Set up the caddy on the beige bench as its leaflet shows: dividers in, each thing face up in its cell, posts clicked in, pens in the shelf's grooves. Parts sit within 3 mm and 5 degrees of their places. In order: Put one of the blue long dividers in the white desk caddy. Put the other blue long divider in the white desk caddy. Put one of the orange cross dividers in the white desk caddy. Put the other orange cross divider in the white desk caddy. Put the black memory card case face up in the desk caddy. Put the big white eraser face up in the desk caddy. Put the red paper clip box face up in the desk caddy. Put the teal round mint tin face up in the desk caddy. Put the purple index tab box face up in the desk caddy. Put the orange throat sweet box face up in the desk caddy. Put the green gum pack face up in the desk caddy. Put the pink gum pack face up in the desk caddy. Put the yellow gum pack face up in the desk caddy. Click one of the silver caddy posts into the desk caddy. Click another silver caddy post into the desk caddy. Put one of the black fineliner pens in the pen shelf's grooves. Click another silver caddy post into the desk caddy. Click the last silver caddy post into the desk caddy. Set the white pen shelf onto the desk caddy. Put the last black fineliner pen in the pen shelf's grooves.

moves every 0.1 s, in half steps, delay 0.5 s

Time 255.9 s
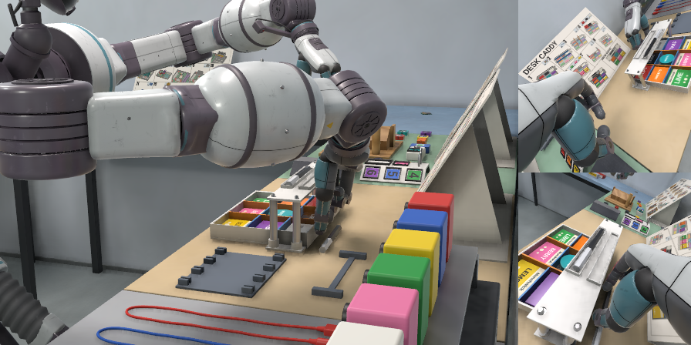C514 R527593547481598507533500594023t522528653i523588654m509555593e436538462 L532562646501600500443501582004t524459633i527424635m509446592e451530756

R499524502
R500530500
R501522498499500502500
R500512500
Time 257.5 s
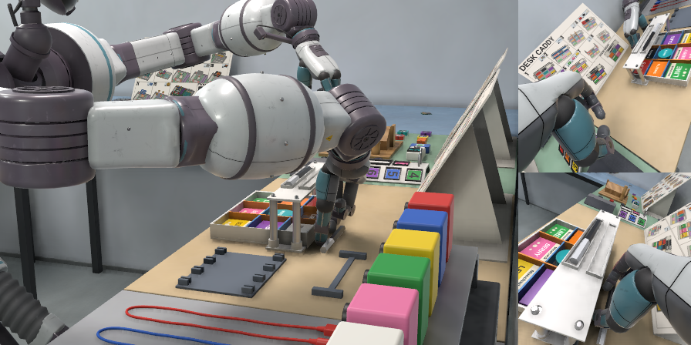C514 R528598547479597508541501591024t521527653i522588654m509555593e435540461 L533565647500600500443500582004t524459633i527424635m509446592e450531756

R513502490500530500500
R514502491498530499500i499500499e487478490
R513502492498530499500e486470492
R513502492498528499500e491472496
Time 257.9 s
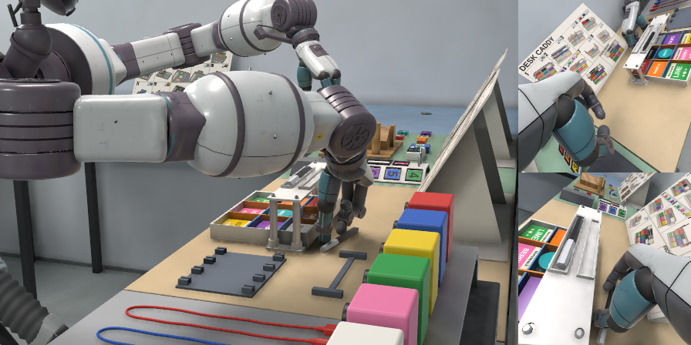C514 R531598545481597512559501581024t521527653i522588655m509555593e432537459 L533565647500600500443500582004t524459633i527424635m509446592e450532756

R512502491501526498500e491476496
R509504494501522498500i500501500
R506500495500516500500t500501500
hold
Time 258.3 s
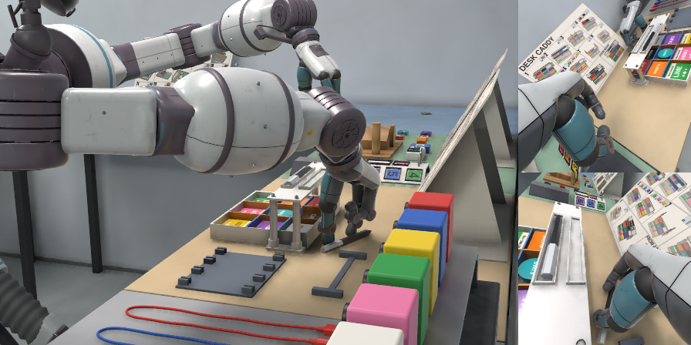C514 R534598543484597516574501567023t521527653i522587655m509555593e429534456 L533565647500600500443500582004t524459633i527424635m509446592e450532756

hold
Rt500503500i500498500m500500499
Rt500506499i500495499m500500497
Rt501507499i501493499m500499496
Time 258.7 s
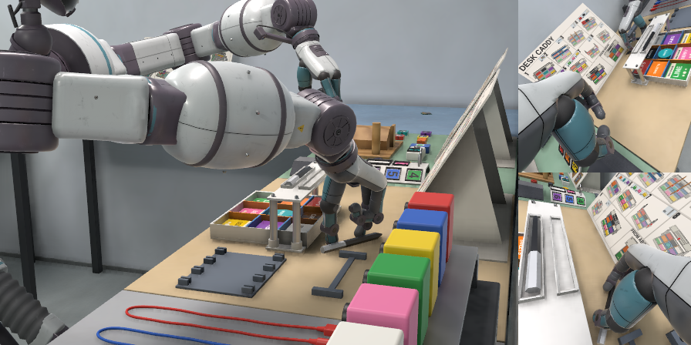C514 R536598542487597518585501553024t521527653i522588654m509555593e427529456 L533565647500600500443500582004t524459633i527424635m509446592e450532756

R502492501t501511498i502490498m500500496 L500502493t500504500i500497500
R502476501t501515497i502486497m500500496 L501504478
R501448498t499496501i499504501m500500504 L503506452500500503500
R498422496t499495502i499505502e491460498 L506508425
R488402489498502499500t499496503i499504503 L507512403499500502500
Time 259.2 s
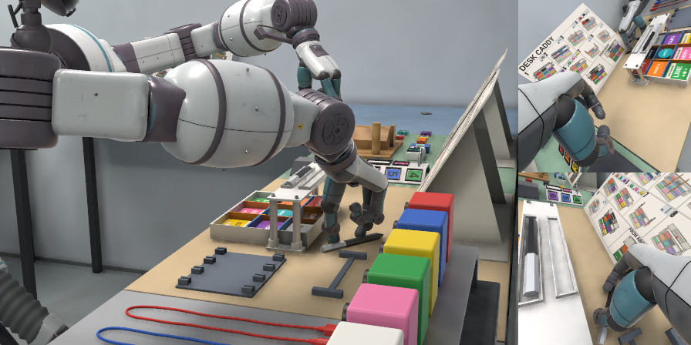C514 R536599542487597518586501552019t521531653i523585654m509555591e427528456 L533565647500600500443500582004t524459633i527424635m509446592e450532756

R472396477497504498500t500502501i500499501 L507516393498500503500
R451406461495506496500t500506500i500496500 L506514388e573458439
R430430443495510496500t500503500i500497500 L506516385496500502500
R428456439494510498500t500508498i501492498m500500498e412470457 L506514395496500502500
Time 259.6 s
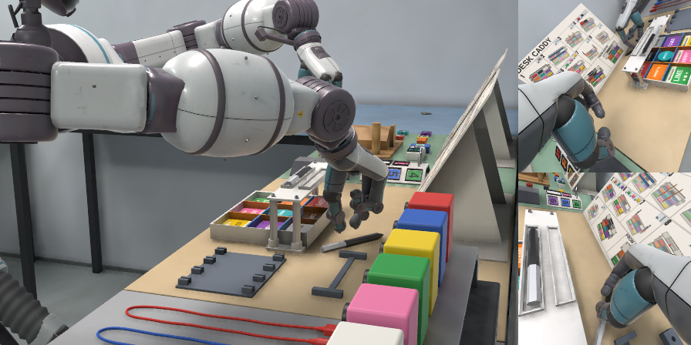C514 R536592542487597518586501552007t522539652i524578653m509554590e427527456 L533566641499600500443499582009t524463633i527421635m509446593e453530754

R454482461t500501500i500499500m499500500 L502510437
L501502478
Rt500504499i500496499m500500499
Rt500499500i500501500m500500501
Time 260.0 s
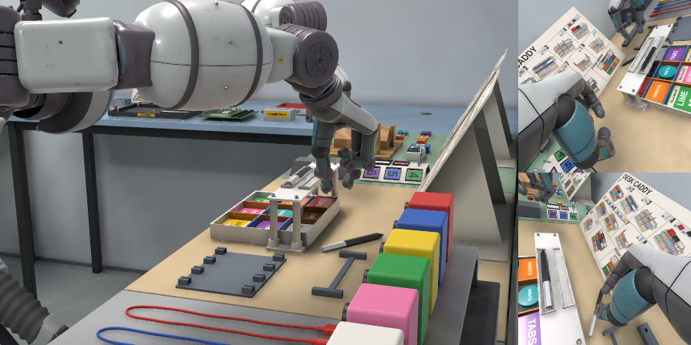C514 R530573536490598516587501549008t521539653i523579655m509554593e419517452 L534569619497600500443498582009t524463633i527421635m509446593e466520743

Rt500502500i500499500m501500500
Rt501505499i501496499m500500498
R497500498t501509498i501492498 L499500494
R489498492498502499500t501505498i501495498 L502502487
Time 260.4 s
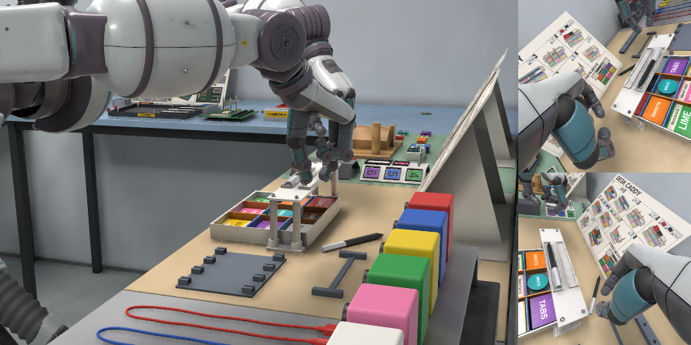C514 R522569529492599515589501546004t521541653i524577655m508554593e407513447 L534571608496600499443498582009t524463633i527421635m509446593e475515734

R474494481498504499500t499496501i499503501m500500501 L503506470499500502500
R454490461497506498500t499490502i499508502m500500503 L503508442
R435488444494508498500e421494469 L504510418499500502500
R421484431492510497500t500494501e405494467 L505512399498500503500
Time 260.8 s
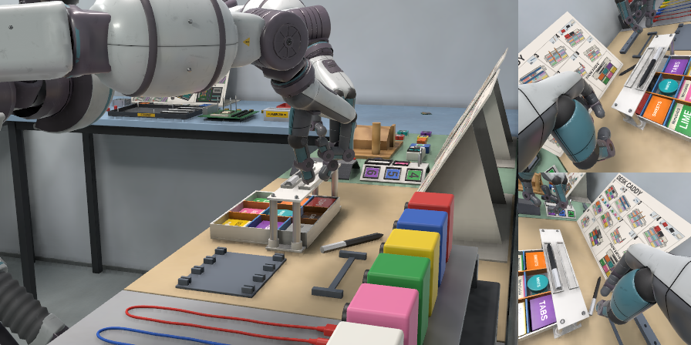C514 R522569529491599515589501546000t522545652i524573654m509554591e408513447 L534571608496600498443499582009t524463633i527421635m509446593e475516735

R414480428492512497500e392504464 L506514392498500503500
R411482429492512497500e393528466 L507516390498500503500
R411482429490512497500e394538468 L505516389496500502500
R411482426490510497500 L506514388496500502500e551490405
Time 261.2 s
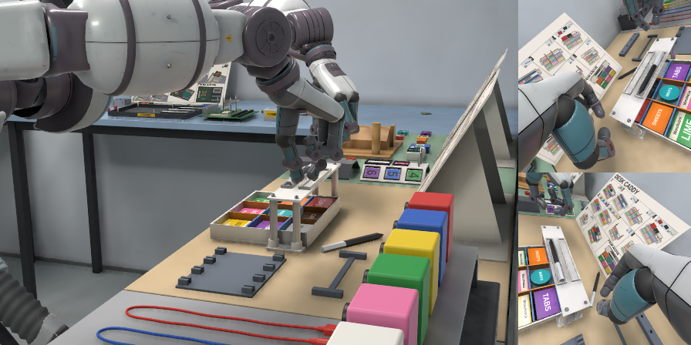C514 R515567525493599513590501543001t522543653i524575654m509554592e402513444 L535572600495600498443499582009t524463633i527421635m509446593e478514731

R412482427491510498500e396544480 L506514388496500502500e547492403
R419488432493510500500e404544485 L508518389496500502500e544498401
R430498440493510500500 L507522390496500502500e539498401
R454516461494506501500 L507542400e535508406
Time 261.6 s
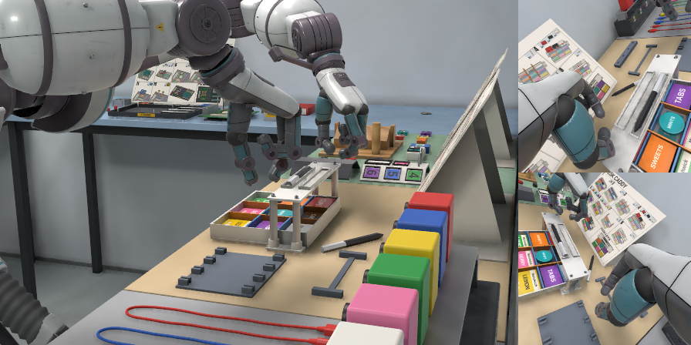C514 R498564510497600508594500535006t522539653i524577654m509554593e381515437 L536575579492600497444498583009t524463633i527421635m509446593e490508713

R477526480 L506560412497498500500e531520418
R496524495 L505578439497498500500
R502510501 L505584464497500500500
L504568485e515548486
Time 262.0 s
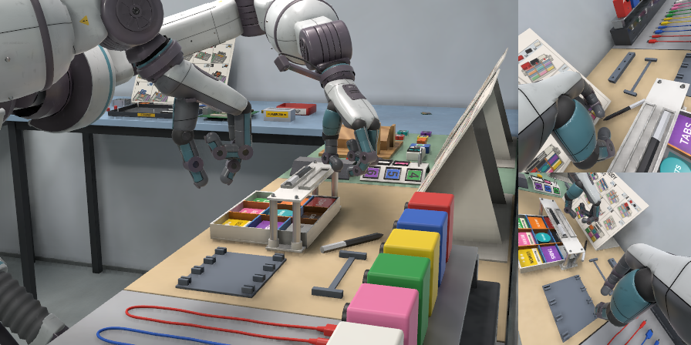C514 R481561496500600502596500528006t522539653i524577654m509554593e359524433 L537578556490599495444498583009t524463633i527421635m509446593e499506694

L501546498e513554500
L500524503e506538512
hold
hold
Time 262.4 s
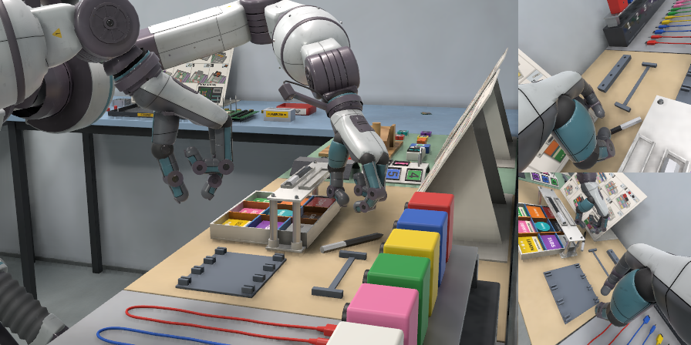C514 R477565492499600500596501526006t522539653i524577654m509554593e351527433 L538591540488599494443498582009t524463633i527421635m509446593e506509676

hold
hold
L502514501
L502526501500498500500
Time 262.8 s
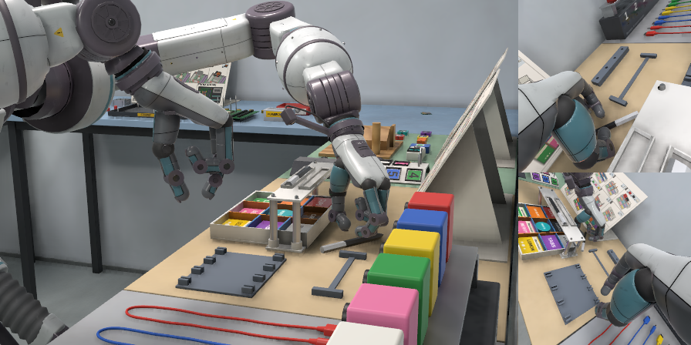C514 R477565492499600500596501526006t522539653i524577654m509554593e351527433 L538599539488599493444499583009t524463633i527421635m509446593e508518674

L500532500
L500524500
hold
hold
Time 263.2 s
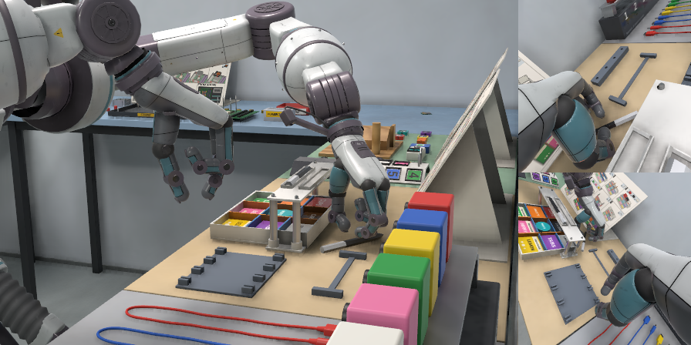C514 R476565492499600500596501526006t522539653i524577654m509554593e351527433 L538599539488599493444499583009t524463633i527421635m509446593e508519675

hold
Li499500501
hold
Lt500495501i500503501
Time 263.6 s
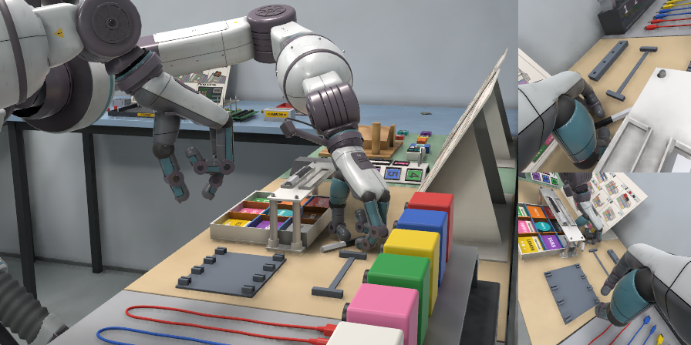C514 R477565492499600500596501526006t522539653i524577654m509554593e351527433 L538604539488599493443499582009t524463633i527421635m509446593e509520674

Li501505500
hold
Lt500497500i501505500
Li500505500
Lt500498500
L500506500t500501500i500502500
Lt500499499i500501499
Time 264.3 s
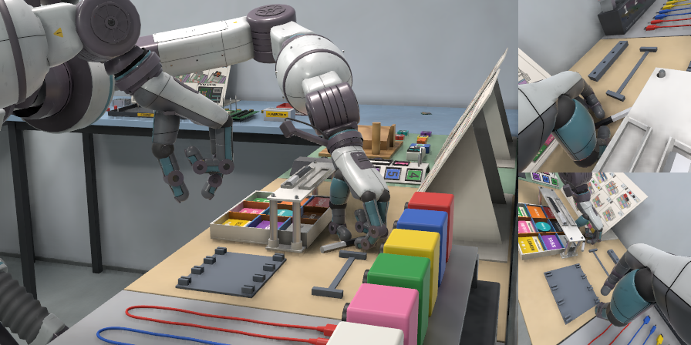C514 R476565492499600500596501526006t522539653i524577654m509554593e351527433 L538604539489599493443500582004t524459633i526423635m509446593e509520674

Li500502499m500500497
Lt500497499i500503499m500500496
L500496500
L500484500m500500497
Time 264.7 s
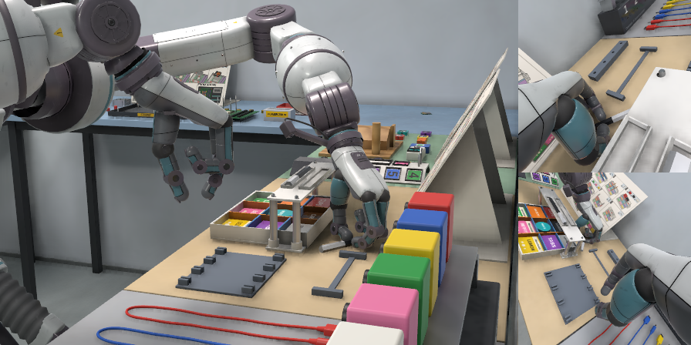C514 R476565492499600500596501526006t522539653i524577654m509554593e351527433 L538604539489599493443500582000t524457633i527429635m509446593e509520674

L500460500
L500430500t500497499i500503499m500499497e493474510
L499404502e488462516
L495392506500496500500t501496499i501504499m500500497e485454516
L486394522502484501500t501495499i501505498m500500497
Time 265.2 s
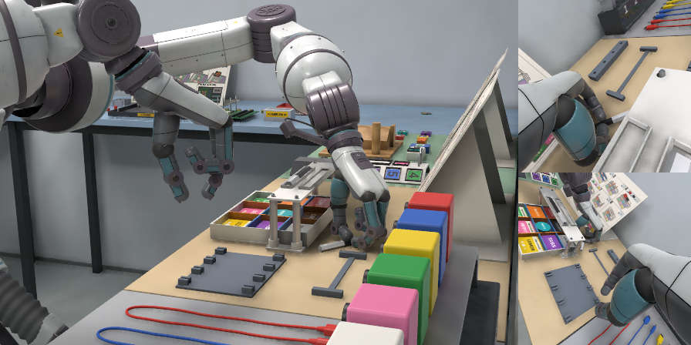C514 R477565492499600500596501526006t522539653i524577654m509554593e351527433 L538604539489599493443499582000t524456632i527430635m509446589e509520674

L472402544502464504500t501494498i501506497m500500497
L457428568504448505500i501507497m500499497
L448454583504436505500t500493497i501507496m500499497e459438555
L448480586505434506500i502508496e466456549
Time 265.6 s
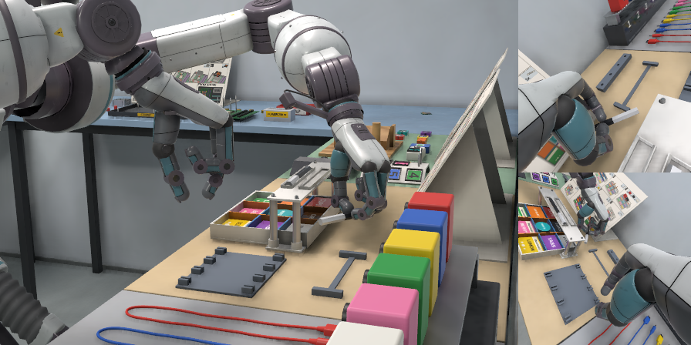C514 R477565492499600500596501526006t522539653i524577654m509554593e351527433 L538589539489599492443500582000t524456632i527430635m509445586e507515676

L454500575505442506500t501492497m500500498e474468535
L468514553505458504500e485482516
L482530527504478501500
L494532508504492501500
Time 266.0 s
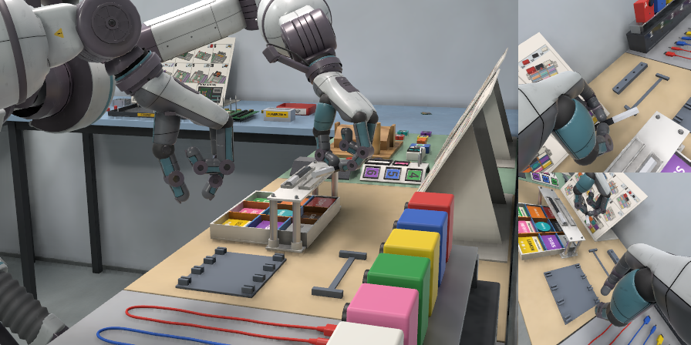C514 R476565492499600500596501526006t522539653i524577654m509554593e351527433 L532572549489599491423497564000t525455633i527431636m509445582e501502683

L500522500t500494497i500507496m500500499
Lt500497498i500505497
Lt500497499i500504498
Lm500500501
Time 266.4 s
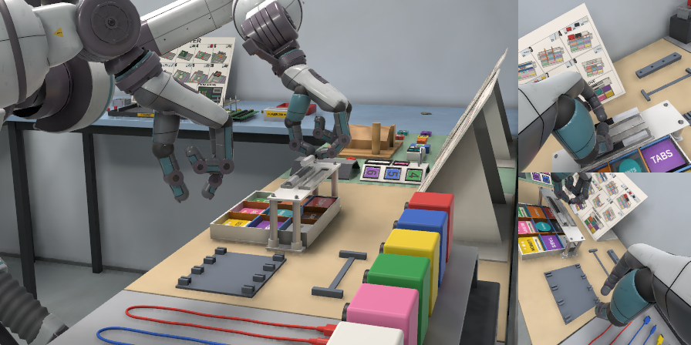C514 R476565492499600500596501526006t522539653i524577654m509554593e351527433 L524571563490599488405494532000t525454633i528431636m509444580e496495692

hold
L501506498497498498500
L501512498496498495500
L501516498496498495500
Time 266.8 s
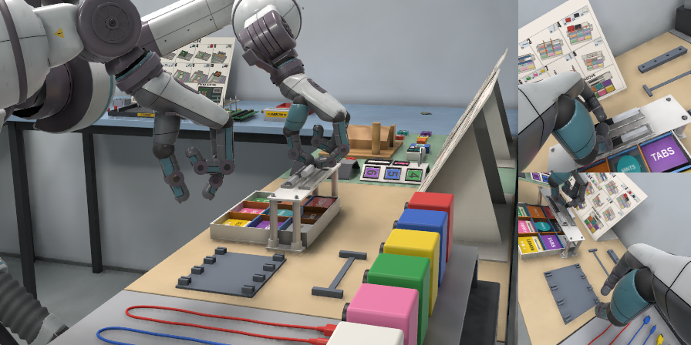C514 R477565492499600500596501526006t522539653i524577654m509554593e351527433 L523575563490599489405493531000t524455633i527431636m509445579e496496691

L503516500496498495500
L503516500
L500514500
L500508500
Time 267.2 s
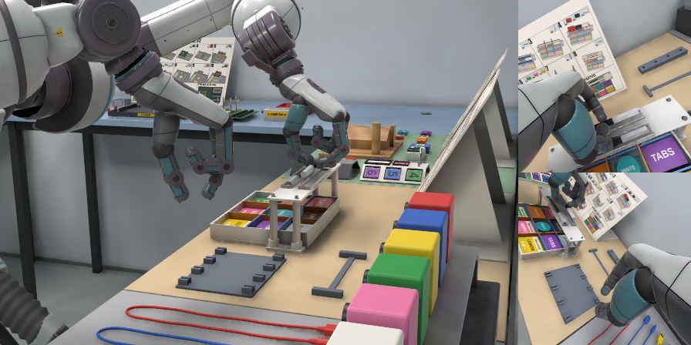C514 R477565492499600500596501526006t522539653i524577654m509554593e351527433 L524576563491599488405495530000t524455633i527431636m509444580e496496691

hold
hold
hold
hold
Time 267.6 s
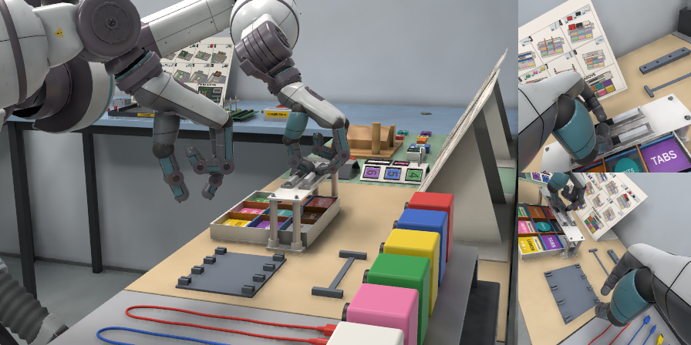C514 R477565492499600500596501526006t522539653i524577654m509554593e351527433 L524579563493599486404498529000t524455633i527431636m509444580e497497691

Lt501498499i501503498
Lt500499500i500501500
Lt500501500i500499500
hold
Lt500501500i500499500
Lt500502500i500498500
Lt500504500i499496500
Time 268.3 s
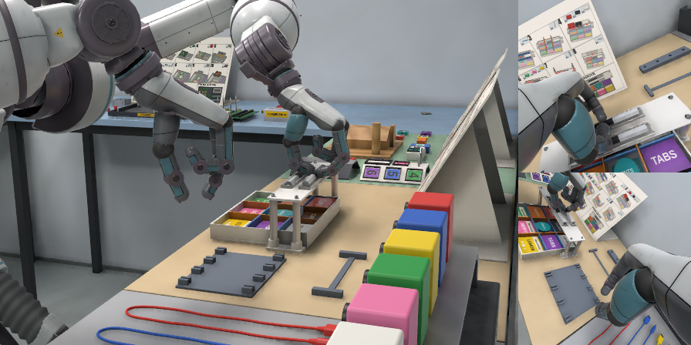C514 R477565492499600500596501526006t522539653i524577654m509554593e351527433 L524579563493599486404498529000t524455633i527431636m509444580e497498691

Lt500506500i499494500
Lt500506500i499496500
Li500498500
L500498500t500503500
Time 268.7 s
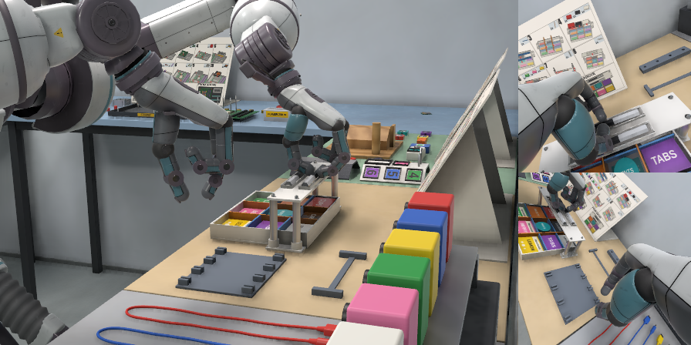C514 R477565492499600500596501526006t522539653i524577654m509554593e351527433 L524579563493599486404498529000t524456634i527430636m509444580e497498691

L500486500
L500470500t500501500
L500458500t500498500i500499500m500501505
L498458499t500496500m500500507e492486504
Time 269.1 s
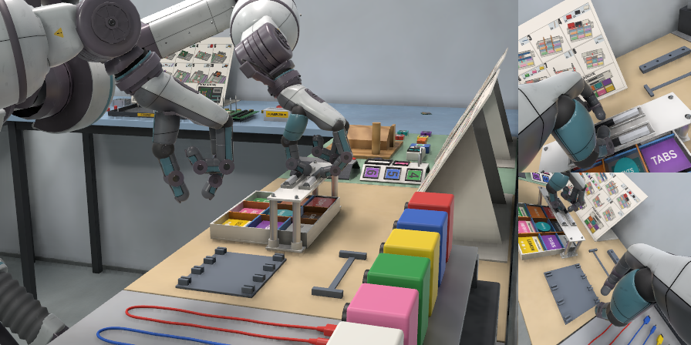C514 R477565492499600500596501526006t522539653i524577654m509554593e351527433 L524579563493599486404498529006t524461633i526425636m509444580e497498691

L500474500i500500499m500500507
L500490500m500500507
Lm500501506
hold
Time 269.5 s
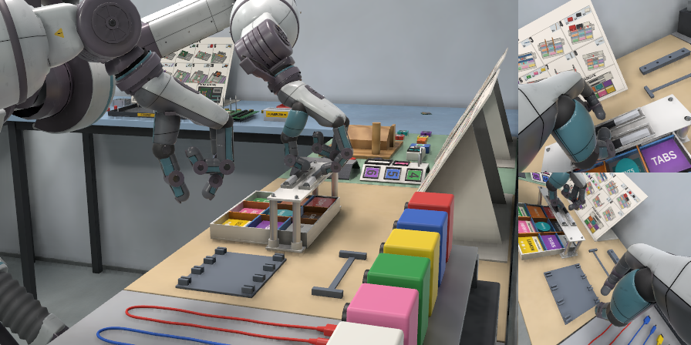C514 R477565492499600500596501526006t522539653i524577654m509554593e351527433 L524577563493599486404498529009t524463633i527424636m509444580e496497692

L500500500
L500494503t500504500i499496500m500500501
L501484508500502500500t500508500i499492500
L502478527501506498500t500511500i499489500
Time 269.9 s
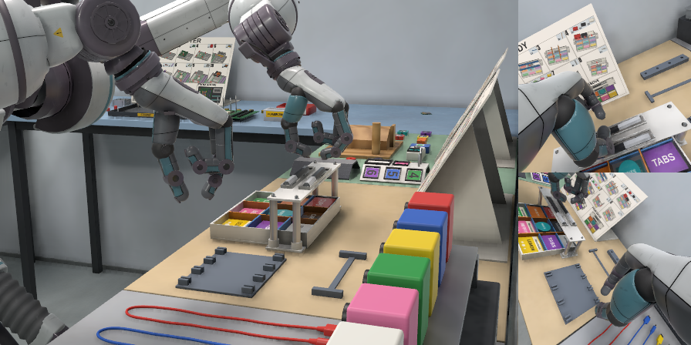C514 R476565492499600500596501526006t522539653i524577654m509554593e351527433 L524571563493599486404498529005t524460633i527424635m509445588e495495692

L504480555503512500500t500510500i499489500
L506486582503518500500t499510502i498489502e466524589
L510490600504522498500t499511508i498491506e458536603
L512490608504524498500t497509509i498492509e450542607
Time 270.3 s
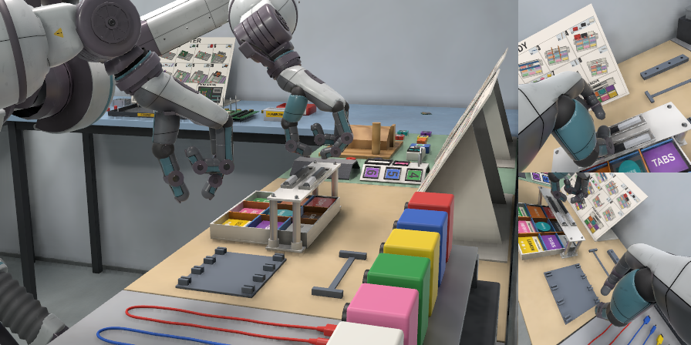C514 R476565492499600500596501526006t522539653i524577654m509554593e351527433 L524571563493599486404498529005t524460633i526424635m509446592e495494692

L512490608506526499500i498495507e444542605
L507490608506526499500e441546599
L507490608507524498500t499501501e439550595
L510488607505524496500t499501501
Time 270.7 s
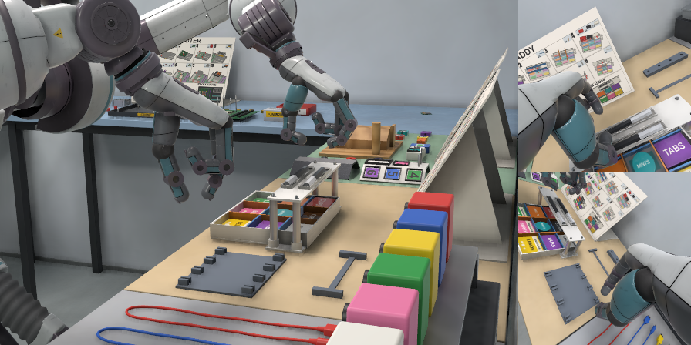C514 R476565492499600500596501526006t522539653i524577654m509554593e351527433 L525567572493599488407498536024t524472634i525410635m509446593e491496703

L512490608504524498500t501501500
L512490608504526498500t502501500
L510490607505526496500
L508490606505526496500
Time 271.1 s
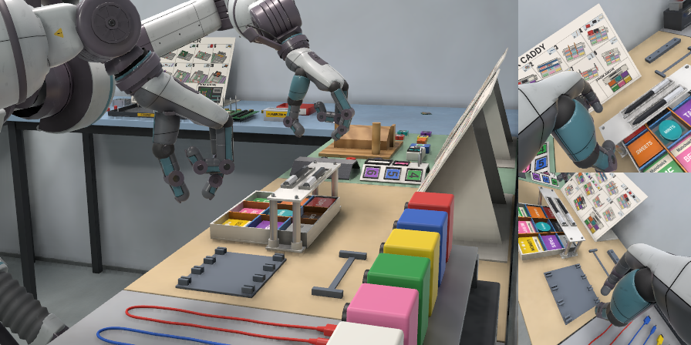C514 R477565492499600500596501526006t522539653i524577654m509554593e351527433 L527565594494600493415498552037t521481642i522402644m509446593e480504725

L509488609505524496500
L508494603504522498500
L507502590504520498500
L507516565504516498500
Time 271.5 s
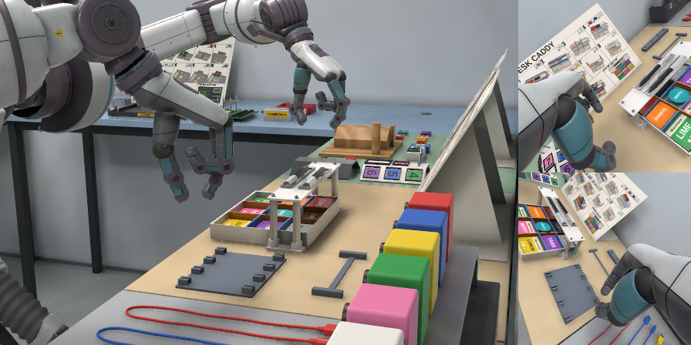C514 R477565492499600500596501526006t522539653i524577654m509554593e351527433 L529563616496600496425499566038t522482643i522402645m509446593e467515742

L505526536
L502526514
hold
L498504499502500501500
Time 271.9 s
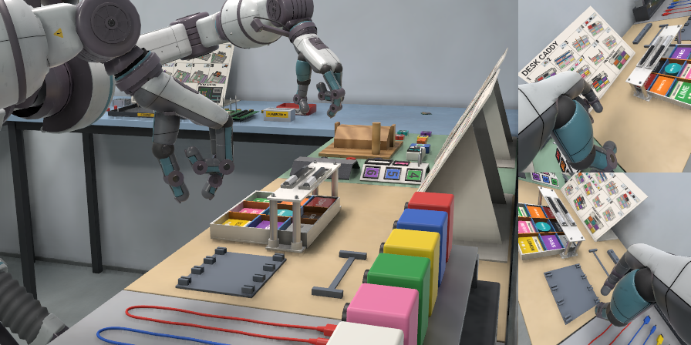C514 R476565492499600500596501526006t522539653i524577654m509554593e351527433 L531561638499600499437500578038t523483643i522402645m509446593e455526753

hold
L500500500
hold
hold
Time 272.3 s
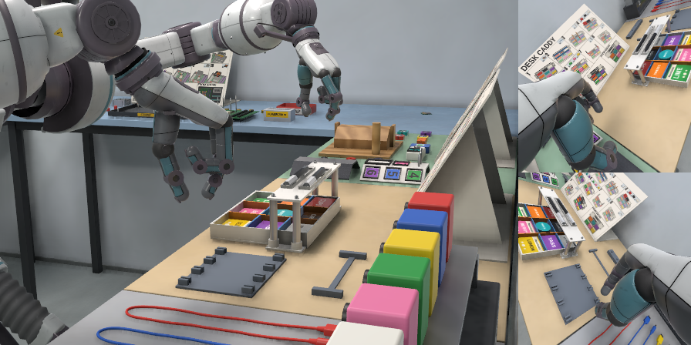C514 R477565492499600500596501526006t522539653i524577654m509554593e351527433 L533565647500600500443500582038t523483643i522402645m509446593e450531756

Rt500496500i499504500
Rt500492500i499508500
Rt500489500i499511500
Rt500489500i499511500
Rt500489500i498511500
Rt500489500i499511500
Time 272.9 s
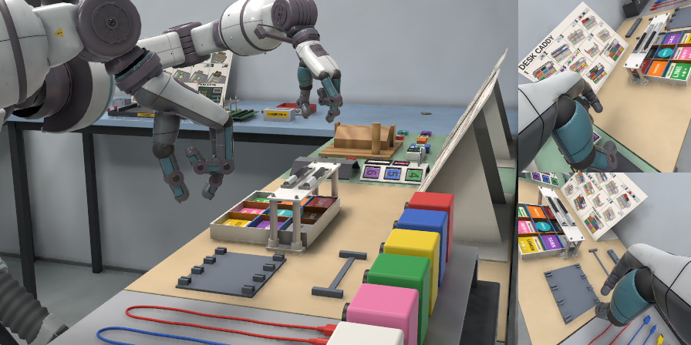C514 R477565492499600500596501526006t522539653i524577654m509554593e351527433 L532565647499600501443499582038t523483643i522402645m509446593e450531756

Ri499508500
hold
hold
hold
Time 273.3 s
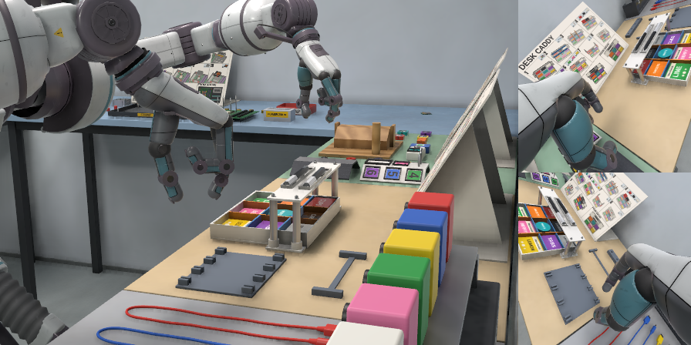C514 R477565492499600500596501526021t521529653i523587654m509554593e351527433 L532565647499600501443499582038t523483643i522402645m509446593e450531756

hold
hold
hold
hold
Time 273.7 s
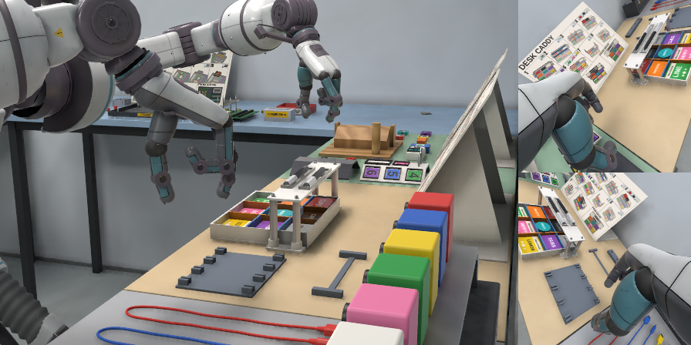C514 R477565492499600500596501526037t521519653i521598654m509554593e351527433 L532565647499600501443499582038t523483643i522402645m509446593e450531756

hold
hold
hold
hold
